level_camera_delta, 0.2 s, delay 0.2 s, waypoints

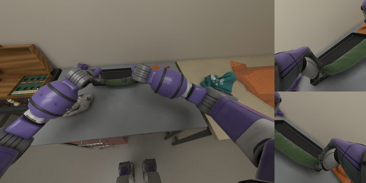R -14 442 421, -3 98 21, -15 -21 97, 0, tips 14 38 125, 22 49 125, 6 48 126, -10 43 56. L -228 442 401, -1 98 21, 5 21 -98, 0, tips 16 -38 125, 24 -50 126, 3 -46 125, -10 -43 56. Base. Head -5 55. Camera 1342, 0 82 57, 100 0 0

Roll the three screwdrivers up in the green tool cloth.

R510520470502500500500t504527488i497487494m499488493r500500500 L510520470502500500500t501475489i496513494m502508494r500500500 B500500500
